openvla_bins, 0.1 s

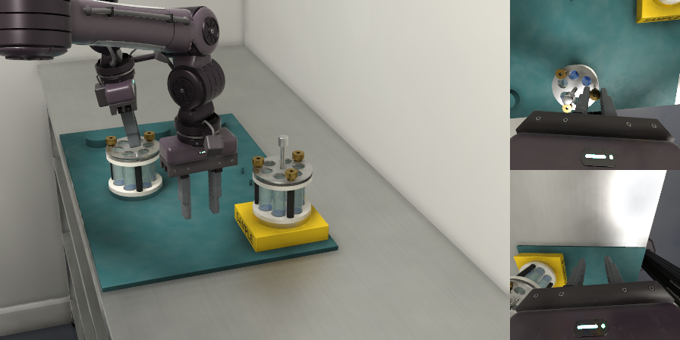R -86 59 1275, 0 90 44, -91 18 -37, 36. L -225 -60 1501, 17 87 46, 14 44 -89, 19. Base. Camera 748, 0 -90 -44

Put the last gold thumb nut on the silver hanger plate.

128 128 128 128 128 128 83 128 128 128 128 128 128 1 128 128 128
